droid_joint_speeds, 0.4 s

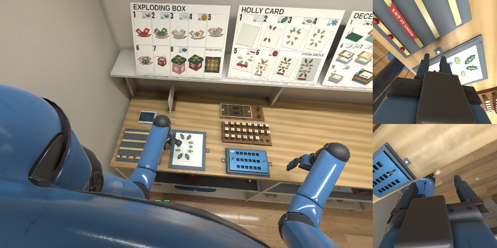R joints 19 18 79 0 -97 -19, 521 -367 117, 0 0 -100, 0 -100 0, 94. L joints 11 0 90 0 -90 56, 428 283 50, 0 0 -100, 92 -39 0, 29. Torso joints 814. Base. Head 23 58. Camera 94 27 919, 49 21 -85, 39 -92 0

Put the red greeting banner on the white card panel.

[0.00, 0.00, 0.00, 0.00, 0.00, 0.00, 0.00, 0.30, -0.08, 0.09, 0.00, -0.01, 0.46, 0.69, 0.000, 0.000, 0.000, 0.000, 0.00, 0.00]
